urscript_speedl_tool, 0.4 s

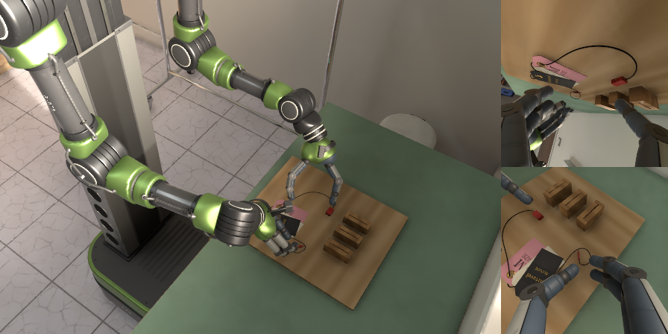R 103 985 574, 59 81 0, 16 -11 -98, 15, tips 0 -17 145, 12 15 146, -12 15 147. L 172 982 702, -12 67 -73, 99 10 -8, 90, tips 0 54 146, 12 -53 147, -12 -53 147. Base. Camera 1865, 1 78 63, 100 -1 0

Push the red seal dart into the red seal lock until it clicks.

speedl(in_tool([0.033, -0.020, 0.023, -0.18, -0.95, 1.11]), a=5) # right
rq_move(226) # right
set_thumb([0.000, 0.000, 0.000]) # right
set_index([0.000, 0.000, 0.000]) # right
set_middle([0.000, 0.000, 0.000]) # right
speedl(in_tool([0.001, 0.001, 0.001, 0.00, 0.00, 0.00]), a=5) # left
rq_move(73) # left
set_thumb([0.000, 0.000, 0.000]) # left
set_index([0.000, 0.000, 0.000]) # left
set_middle([0.000, 0.000, 0.000]) # left
set_base([0.000, 0.000, 0.000])
